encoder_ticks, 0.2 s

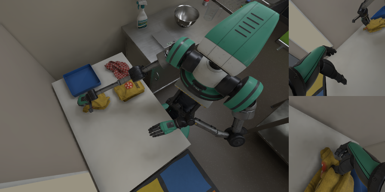R joints 52 29 -6 26 -2 -49 28, 588 -584 849, -11 -12 -99, 72 -69 0, 39, tips 15 20 124, 21 74 126, 4 74 126, -12 74 122, -27 76 109. L joints 21 34 -53 131 2 -59 38, 396 -28 991, 35 -23 -91, -76 49 -42, 96, tips 15 12 123, 21 -106 124, 4 -106 125, -13 -107 122, -28 -105 102. Torso joints 346. Base. Camera 636 7 1916, -35 -25 -90, -66 75 5
2642,2379,1981,2349,2020,1490,2372,39,15,20,124,21,74,126,4,74,126,-12,74,122,-27,76,109,2282,2436,1444,3544,2071,1379,2486,96,15,12,123,21,-106,124,4,-106,125,-13,-107,122,-28,-105,102,346,0,0,2048

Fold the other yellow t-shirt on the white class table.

2648,2378,1979,2332,2017,1501,2373,39,14,19,124,21,74,126,4,74,126,-12,74,122,-27,77,109,2282,2435,1444,3544,2071,1379,2485,96,16,12,123,21,-106,124,4,-106,125,-13,-107,122,-28,-105,102,346,0,0,2048
